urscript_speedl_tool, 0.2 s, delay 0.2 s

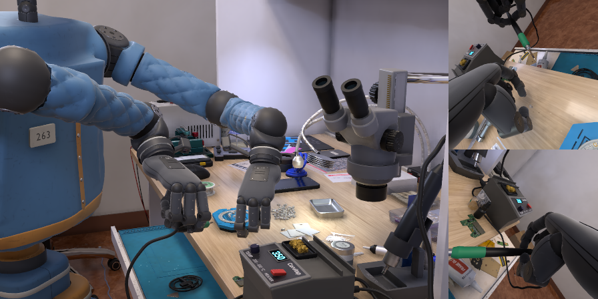R -70 390 948, 0 96 -28, 62 -22 -75, 0, tips 16 35 106, 25 54 108, 6 44 69, -12 33 68. L 47 454 1100, 0 100 0, 23 0 97, 8, tips 17 -29 108, 25 -64 109, 6 -44 75, -13 -40 67. Camera 483, 0 25 97, 100 1 0

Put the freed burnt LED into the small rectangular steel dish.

speedl(in_tool([0.000, 0.000, 0.000, 0.00, 0.00, 0.00]), a=5) # right
rq_move(255) # right
set_thumb([0.000, 0.000, 0.000]) # right
set_index([0.000, 0.000, 0.000]) # right
set_middle([0.000, 0.000, 0.000]) # right
set_ring([0.000, 0.000, 0.000]) # right
speedl(in_tool([0.000, 0.000, 0.000, 0.00, 0.00, 0.00]), a=5) # left
rq_move(233) # left
set_thumb([0.000, 0.000, 0.000]) # left
set_index([0.000, 0.000, 0.000]) # left
set_middle([0.000, 0.000, 0.000]) # left
set_ring([0.000, 0.000, 0.000]) # left
